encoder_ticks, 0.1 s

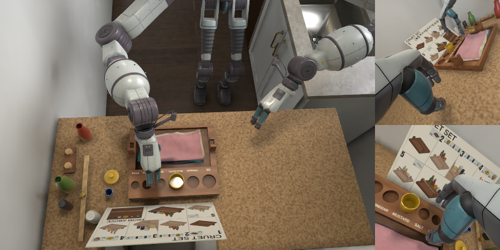R joints 95 49 -50 82 57 -74 24, 908 -380 144, 2 2 -100, 100 1 2, 76, tips 21 9 153, 30 106 155, 6 106 155. L joints 133 50 -113 121 48 -33 57, 710 40 132, 23 -19 -95, -72 62 -30, 40, tips 21 -28 153, 30 -88 155, 6 -88 154. Torso joints 437. Base. Camera 1215 -303 1214, -40 4 -91, 3 100 3
3127,2600,1475,2978,2695,1207,2320,76,21,9,153,30,106,155,6,106,155,3563,2615,763,3422,2598,1675,2694,40,21,-28,153,30,-88,155,6,-88,154,437,0,0,2048

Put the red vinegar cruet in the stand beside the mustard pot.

3124,2644,1478,2989,2728,1214,2297,76,21,9,153,30,106,155,6,106,155,3564,2615,763,3422,2599,1673,2694,40,21,-28,153,30,-87,155,6,-88,154,437,0,0,2048
